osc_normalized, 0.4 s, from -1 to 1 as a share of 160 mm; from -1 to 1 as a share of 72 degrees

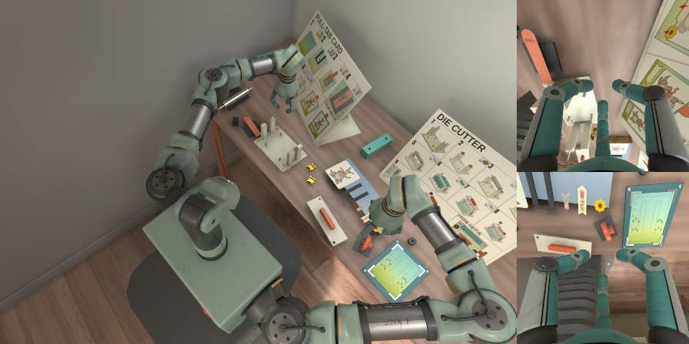R 437 -206 185, 0 0 -100, -61 -79 0, 45, tips 0 -31 146, 27 15 147, -26 15 147. L 623 353 103, -1 0 -100, 96 28 0, 33, tips 0 25 146, 21 -13 146, -21 -12 146. Base. Camera -32 -221 1110, 32 37 -87, 74 -68 -1

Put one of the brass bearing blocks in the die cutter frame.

[-0.002, 0.000, 0.001, 0.000, 0.000, 0.000, 0.35, 0.000, 0.000, 0.000, 0.000, 0.000, 0.000, 0.000, 0.000, 0.000, 0.034, -0.432, 0.044, 0.001, 0.002, 0.228, 0.53, 0.000, 0.000, 0.000, 0.000, 0.000, 0.000, 0.000, 0.000, 0.000, 0.000, 0.000, 0.000]
